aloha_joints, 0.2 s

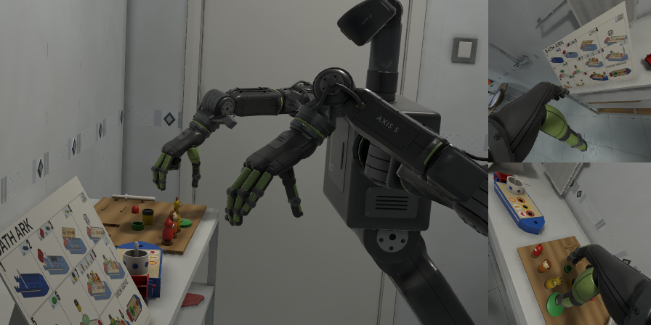R joints 82 85 -81 122 80 -54 16, 424 -315 137, 2 0 -100, 91 41 1, 75, tips 15 2 124, 24 92 126, 6 92 126, -10 40 66, -21 39 59. L joints 97 104 -60 138 86 -94 52, 295 401 268, 0 0 -100, -94 -35 0, 96, tips 15 12 123, 21 -106 124, 4 -106 125, -13 -107 122, -28 -104 102. Torso joints 412. Base. Camera 456 1646 613, -10 -97 -21, -99 8 6
[1.684, 1.815, -1.048, 2.406, 1.503, -1.634, 0.902, 1.00, 0.015, 0.012, 0.123, 0.021, -0.106, 0.124, 0.004, -0.106, 0.125, -0.013, -0.107, 0.122, -0.028, -0.104, 0.102, 1.430, 1.484, -1.421, 2.138, 1.388, -0.946, 0.280, 0.78, 0.015, 0.002, 0.124, 0.024, 0.092, 0.126, 0.006, 0.092, 0.126, -0.010, 0.040, 0.066, -0.021, 0.039, 0.059, 0.412, 0.000, 0.000, 0.000]

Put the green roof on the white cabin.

[1.684, 1.814, -1.048, 2.406, 1.502, -1.634, 0.903, 1.00, 0.015, 0.012, 0.123, 0.021, -0.106, 0.124, 0.004, -0.106, 0.125, -0.013, -0.107, 0.122, -0.028, -0.104, 0.102, 1.354, 1.581, -1.458, 2.074, 1.457, -0.825, 0.093, 0.79, 0.015, 0.002, 0.124, 0.024, 0.092, 0.126, 0.006, 0.092, 0.126, -0.010, 0.041, 0.065, -0.021, 0.039, 0.059, 0.412, 0.000, 0.000, 0.000]
